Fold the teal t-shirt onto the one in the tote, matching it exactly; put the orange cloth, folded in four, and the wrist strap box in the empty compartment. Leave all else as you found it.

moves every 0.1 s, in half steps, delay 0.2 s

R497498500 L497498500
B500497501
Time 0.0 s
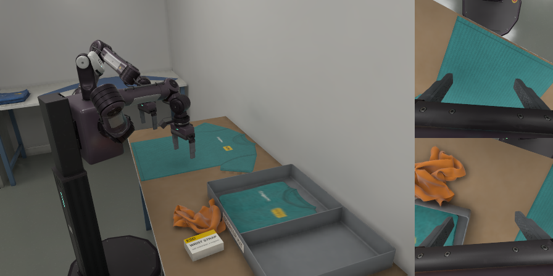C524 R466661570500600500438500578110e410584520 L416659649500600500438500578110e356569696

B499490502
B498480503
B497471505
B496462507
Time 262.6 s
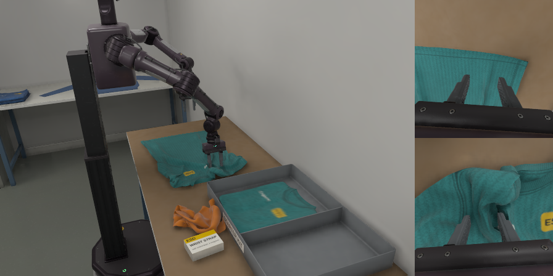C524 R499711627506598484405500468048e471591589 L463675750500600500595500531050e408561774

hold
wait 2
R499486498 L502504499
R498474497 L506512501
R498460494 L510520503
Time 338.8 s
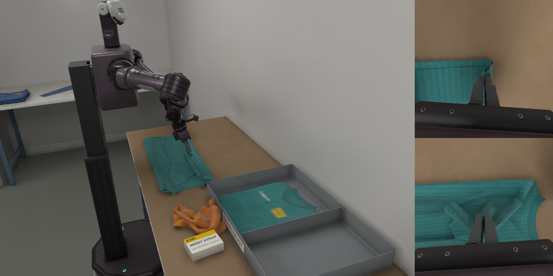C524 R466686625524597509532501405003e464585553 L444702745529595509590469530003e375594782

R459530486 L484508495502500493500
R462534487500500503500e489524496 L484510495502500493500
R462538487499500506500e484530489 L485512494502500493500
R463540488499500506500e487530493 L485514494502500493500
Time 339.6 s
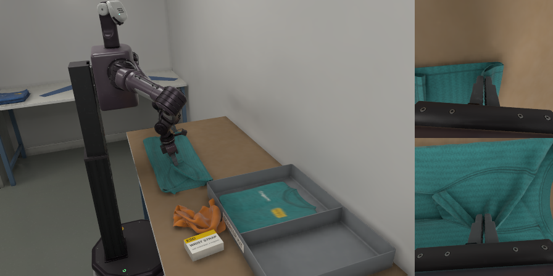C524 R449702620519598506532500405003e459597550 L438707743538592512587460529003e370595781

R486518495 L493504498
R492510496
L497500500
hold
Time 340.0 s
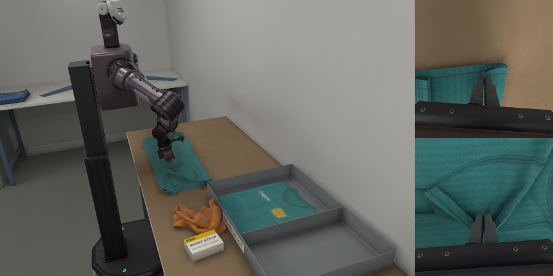C524 R445708619517598506532500405003e457601549 L436709743540591513586458528003e370596781

hold
hold
R503490500
R508480504
R514472505
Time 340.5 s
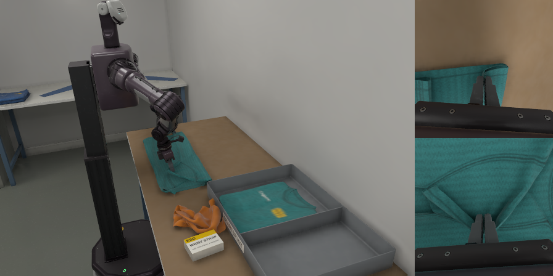C524 R445708618517598506532500405003e457601549 L436710743540591513586458528003e370596781

R519466505500500497500
R526458508
R530452509500500497500
R534452511501502494500
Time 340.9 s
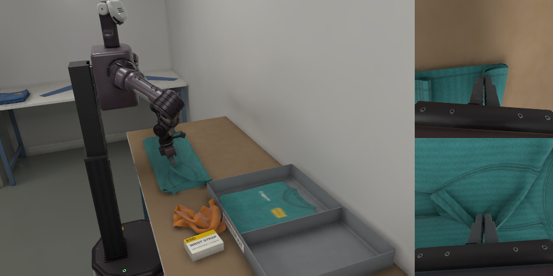C524 R448702620518598507532500405003e457599549 L436710743540591513586458528003e370596781

R535454513
R538456513500500497500
R540458512500500497500
R543460512502500496500
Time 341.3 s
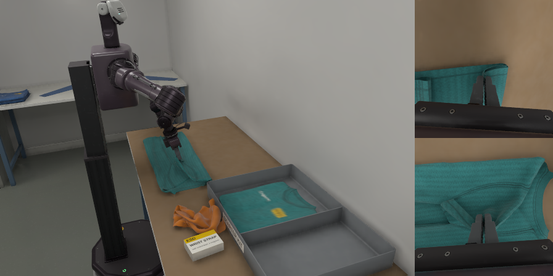C524 R456692622521598507531500405003e459595549 L436710743540591513586458528003e370596781

R544460514
R545462513500500497500e514478515
R549464515500500497500e515476513
R551468516500500497500
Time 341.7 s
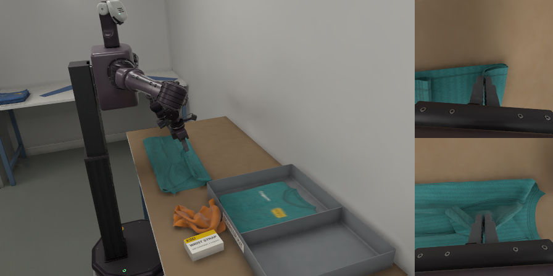C524 R465683626522597508532501405003e461591550 L436710743540591513586458528003e370596781

R549470515502500496500
R551476516502500496500
R551482516502500496500
R554484517502500496500
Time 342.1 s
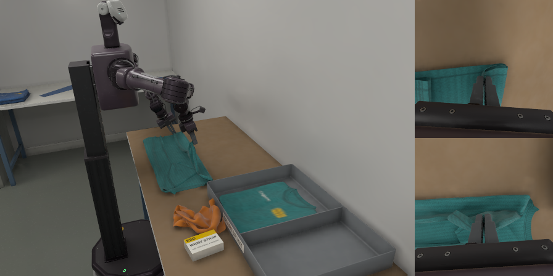C524 R477676629525597509532500405003e463587553 L436710743540591513586458528003e370596781

R554486517502500496500
R548490516
R540494512500500497500
R530494509
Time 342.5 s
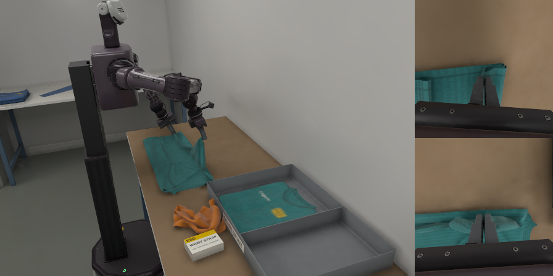C524 R489672633527596510532501405003e465585556 L436710743540591513586458528003e370596781

R521496507500500497500
R510498503
hold
hold
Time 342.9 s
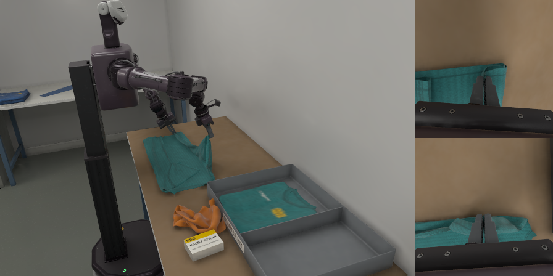C524 R496671636529595510532500405003e467585558 L436710743540591513586458528003e370596781

R492504496
R484508492
R475512491e498498497
R469514489
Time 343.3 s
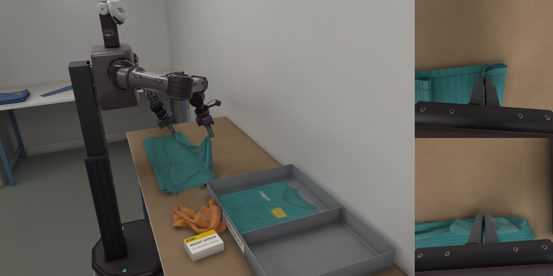C524 R496672636529595510532500405003e467585558 L436710743540591513586458528003e370596781

R461518485
R454524483500500503500
R452526484
R455526484
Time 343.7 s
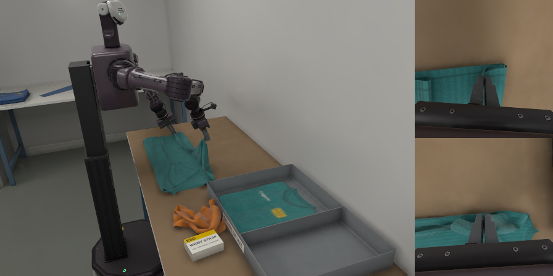C524 R490675633529595510532500405003e466586556 L436710743540591513586458528003e369596781

R455528484500500503500
R453528486
R454526483500500503500
R454528483500500503500
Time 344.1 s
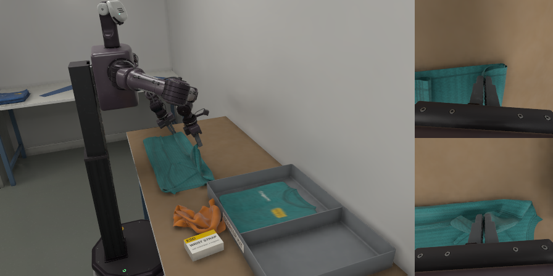C524 R480682630527596509532500405003e464589554 L436710743540591513586458528003e369596781

R455530484500500503500
R456530486500500503500
R456530486498500504500
R457532488
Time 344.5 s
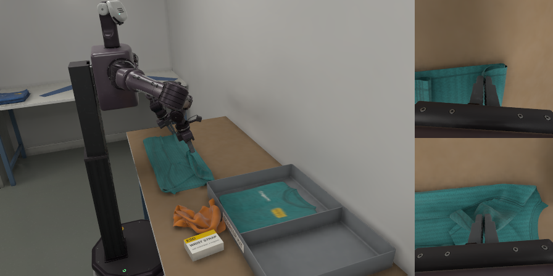C524 R470688627525596509532500405003e461593551 L436710743540591513586458528003e369596781

R460534488500500503500e497510500
R462536487500500503500
R466538489500500503500
R466540489500500503500
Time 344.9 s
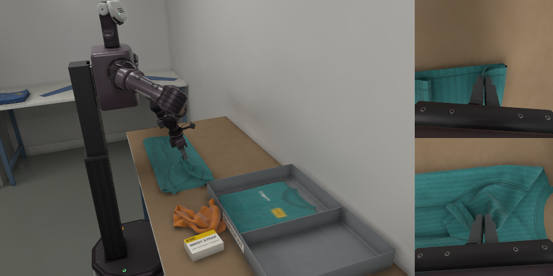C524 R461696624523597508532500405003e460596551 L436710743540591513586458528003e370596781

R470536491
R477530493500500503500
R482524494
R486518495
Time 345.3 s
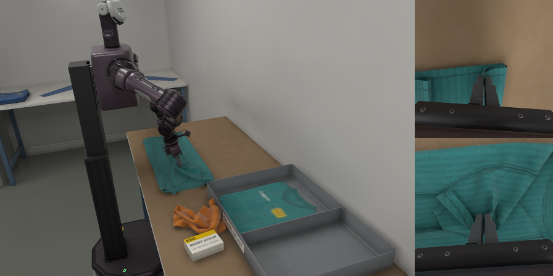C524 R454704622521598507532500405003e459600551 L436710743540591513586458528003e370596781

R492508496
hold
hold
hold
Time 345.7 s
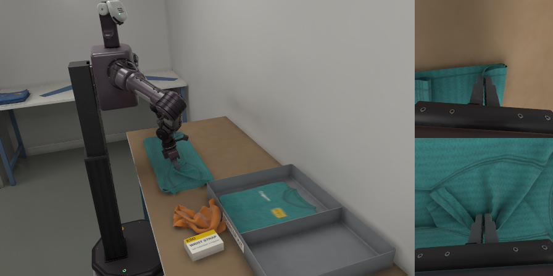C524 R451708621520598507532500405003e458601551 L436710743540591513586458528003e370596781

R500498500500500500532 L499500498499500498532
R497498500 L495498496
R494498499500500500539 L490496497500500500540
R492496496 L489496496
R492496496500500500529 L488496494502500499540
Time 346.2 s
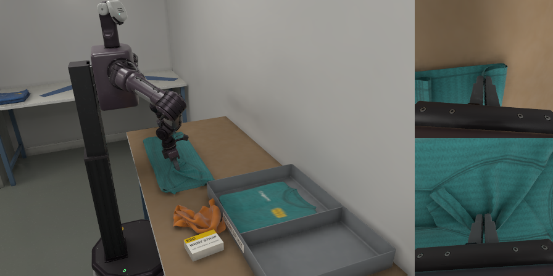C524 R451708621520598507532500405003e458601551 L436710742540591513586458529003e369596781

R492496496 L488494494502500499527
R492496496500500500503 L486494495500500500515
R495494496 L489494496
R495492496 L490494497
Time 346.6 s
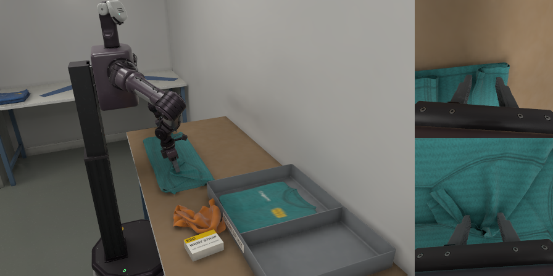C524 R450707621520598507532500405047e458601550 L433709742540590513586457528048e368595781

L493496498
hold
L499498498
hold
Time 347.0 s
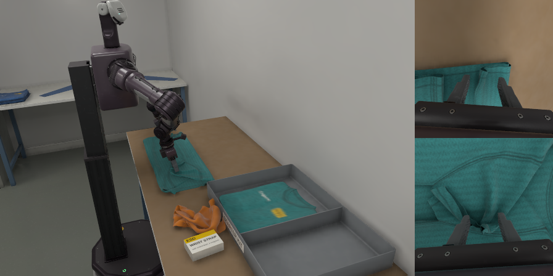C524 R449706620520598507532500405050e457601550 L432708741540591513586458529050e366595781

R498498501 L499496498
R500488500500502503500 L496488498
R503476500499506506500 L493476498
R506462501499508508500 L489462496
R507452502497508512500 L488450494
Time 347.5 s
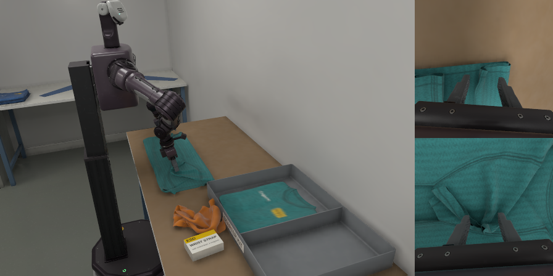C524 R449705621519598506531500405050e458601550 L432707741540591513586458528050e365594781

R512446503495514514500 L490444497498496501500
R515444503497518512500 L493444498496492505500
R520446502497522510500 L498446497493486508500
R521448501498526507500e515472509 L498450494493482511500
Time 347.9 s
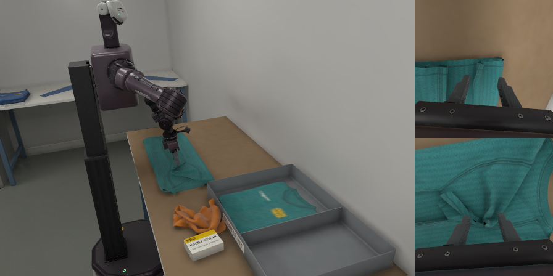C524 R451695621511599504524501403050e460597551 L429697740540591513586458530050e358589781

R523448500496526505500 L499452493494482512500
R524450499496526505500e513466507 L501452492493482511500
R524452499498526504500e511458504 L503452490491480512500
R525452496498526504503e506458505 L504454489493480513503
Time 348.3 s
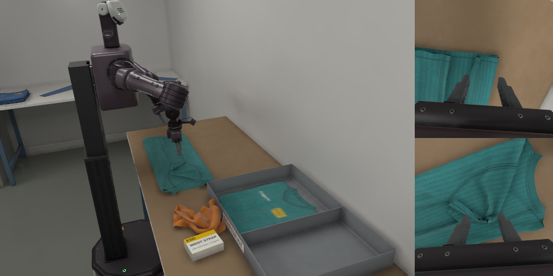C524 R456683622506600501505501400050e462591552 L429685739532594512584466541050e359587781

R526454495499526506500e503458500 L507456487493480513500
R528458494499526506500 L511458484491480512500
R528460491498524504500e500462500 L514460482493482511500e558492503
R528462491498524504500e498458501 L515462481494482512504
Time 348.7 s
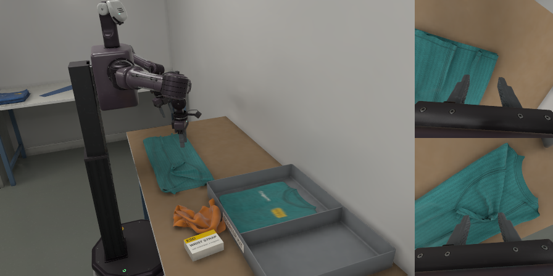C524 R462673621502600499485499401053e463582552 L431675737522597510580476556050e367587782

R531464491498526504500e497464500 L516464482493480513500
R531468488499526506500e494468499 L520468480491480512500e558482496
R533470487499526506500e495468504 L524472479493482511500e558474493
R533474487498526504500e498472504 L528476481493482511500e554472488
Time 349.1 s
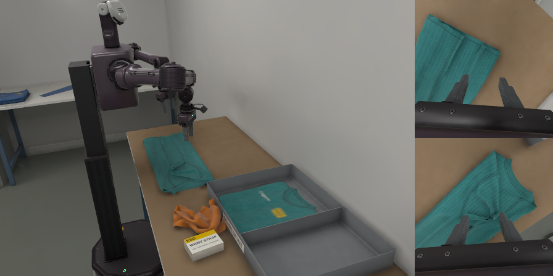C524 R469665620498600498466497406053e462574552 L434667733512599507572486568054e379585782

R531480488498522504500e501474507 L526482482493484511500e547474489
R525486490498518504503e502476509 L522486483493486508500e540476489
R518490491498514501500e502486506 L517490486495490506500e530480489
R512494493498510501500 L513494490497494502500e522488493
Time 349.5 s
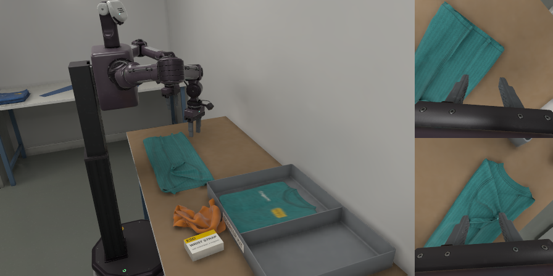C524 R477659617494600498449495414053e461568552 L440662729503600503563496578054e390579780

R505496496 L506496495498496501500e515494493
Le508496497
hold
hold
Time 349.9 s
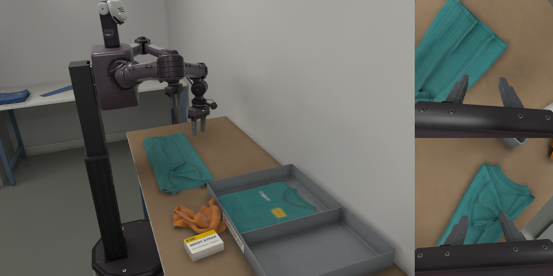C524 R480658616492600497442493419056e461566552 L444660727500600500558500581054e395576779

hold
L497500500
hold
hold
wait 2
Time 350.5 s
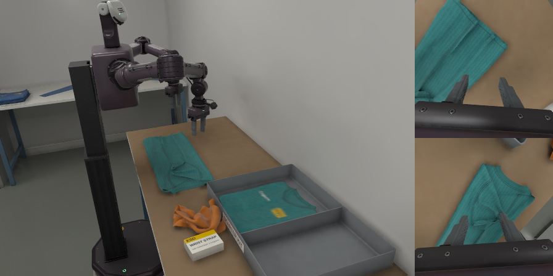C524 R480658616492600497442493419056e461566552 L444660727500600500558500581054e395576779

hold
L497500502
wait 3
B500500502
B499499509
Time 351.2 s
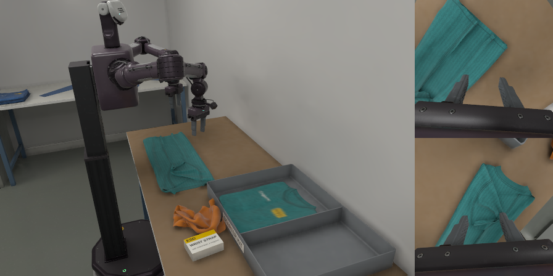C524 R480658616492600497442493419056e461566552 L444660728500600500558500581054e395576779

B497497519
B495496530
L496498498 B494495539
B493494548
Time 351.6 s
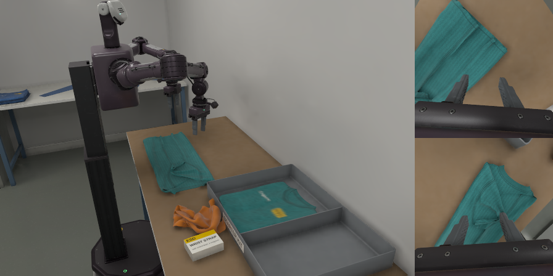C524 R481658619492600497446493416056e463566554 L440661729500600500555500584054e391576779

B493493555
B492492562
B491491568
B490491572
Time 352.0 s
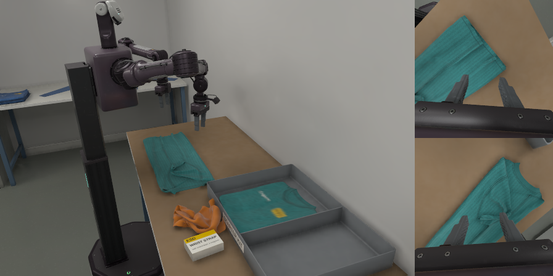C524 R482658633493600496459493409056e474566565 L424660735500600500541500591054e370576777

B489490576
B489490578
B489490578
B490490577
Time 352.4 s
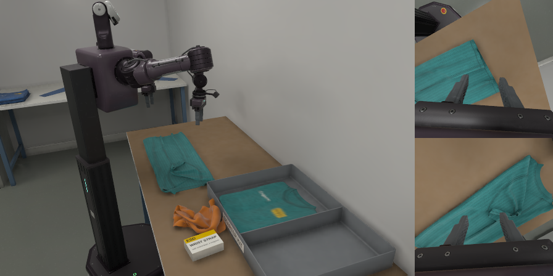C524 R480658652494600494481493402056e487566584 L401660739500600500519500598054e339576768

B490490576
B490490572
B491491568
B492492562
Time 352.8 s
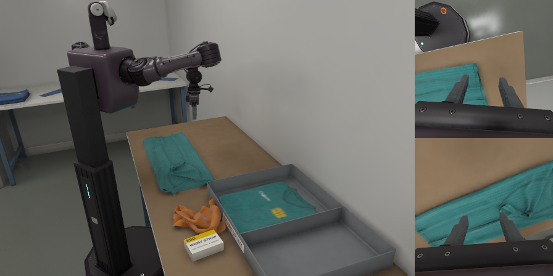C524 R473658672495600493504493400056e496566607 L376660738500600500496500600054e309576751

B492493554
B493494547
B495495539
B496496529
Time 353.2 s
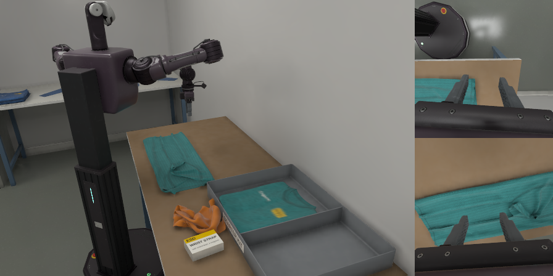C524 R465658686497600492523493403056e499566627 L357660733500600500478500597054e288576732

B497498519
B499499509
hold
hold
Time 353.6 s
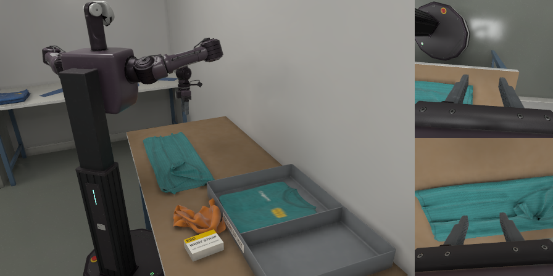C524 R460658691497600492530493405056e500566637 L349660729500600500470500595054e279576722

hold
hold
hold
R499500498 L499502498
R499512498e499514506 L499512498e504514502
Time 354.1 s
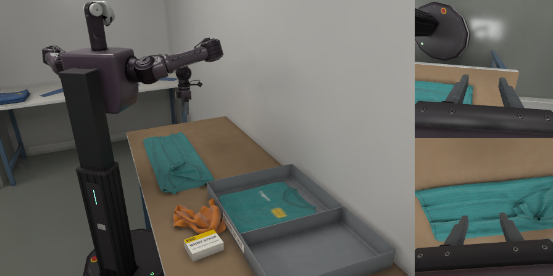C524 R461658691497600492530493405056e500566638 L349660730500600500470500595054e279576721

R499530498e499530506 L499528498e502530503
R500540497e499536506 L499540498e503536500
R499538498e498536504 L499540498e504536502
R499528498e498536501 L500530497e503536500
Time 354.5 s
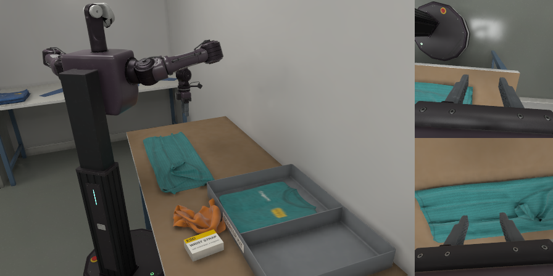C524 R460661691497600492530493405056e500569638 L349664729500600500470500595054e279579722

R499512496 L500512497e501522502
Re500504503 Le501506502
R499500498
hold
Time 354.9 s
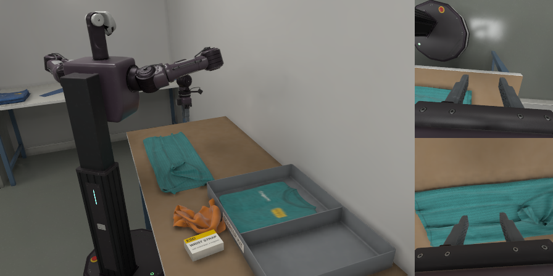C524 R461668691497600492530493405056e500576638 L349670730500600500470500595054e279586721

hold
R496504508 L507504499
R491510517 L517508499e521492514
R489516529 L527514499499500498500e535486519
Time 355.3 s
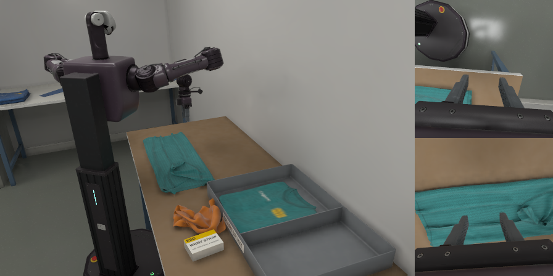C524 R461668691497600492530493405056e500576638 L349670729500600500470500595054e279586722

R487520538499500498497 L537518499e544482524
R484524548500500497500 L546522500497500500500e558480529
R479530554 L551526501497500500500e563486529
R479530557502500499500 L553528499497500500500e559502527
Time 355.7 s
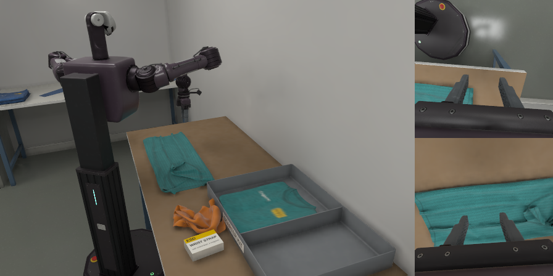C524 R458671698498600491530492405056e497576646 L355673730500600499470501595054e285583725

R479528557 L553528499498500497500e556512523
R479530557502500499500 L554528501498500497500
R479530557500500497500 L553528499499500498497
R479530557 L556526500499500498497
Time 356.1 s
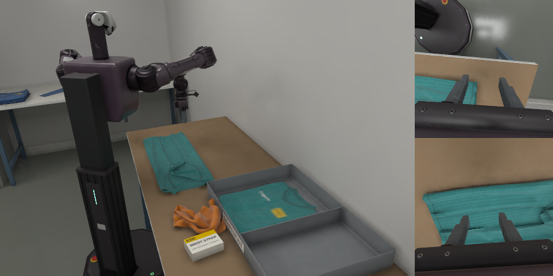C524 R454678711499600491530492405053e491578660 L367680730501600497470503595054e299583731

R479530557502500499500 L554526501499500498500
R479530557502500499500 L553528499497500500500
R479530557500498497497 L554528498496500498500
R479530557 L556526500
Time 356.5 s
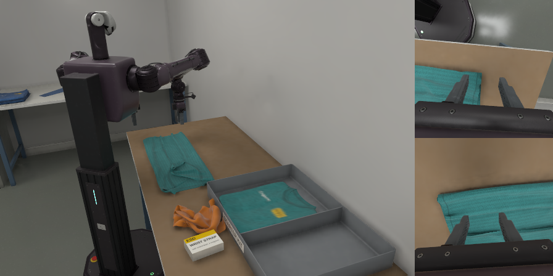C524 R450685724500600491530491405053e482582673 L379686731501600495470505595051e311587735

R479530557503500498500 L551526501499500498500e558516503
R482526549 L546524500499500498500
R485520539 L540520499499500498500
R488514530 L529514498
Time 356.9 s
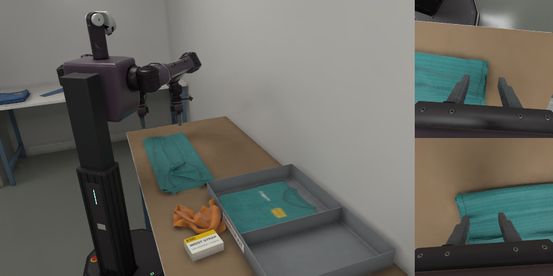C524 R445692737502600491530491405050e471588683 L391693731502600493470508595051e324591736

R490510520500500497500 L520508497
R495504509 L510504497
L502500499
hold
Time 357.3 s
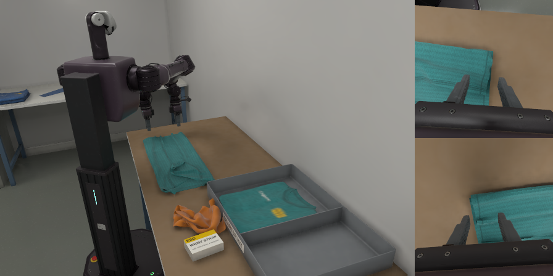C524 R442696745503600491530491405050e463592688 L399696731502600492470508595051e331594735

hold
R499504498 L499504498
R499512498 L498510497
R499518498 L496518495
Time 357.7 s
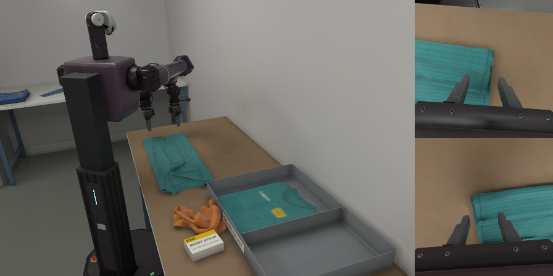C524 R442697745503600492530491405050e462592689 L399697731502600492470508595051e331594735

R499522498 L496524495
R496528498 L496528495
R496532498 L495532496499500498500
R497534500501500502500 L496534495
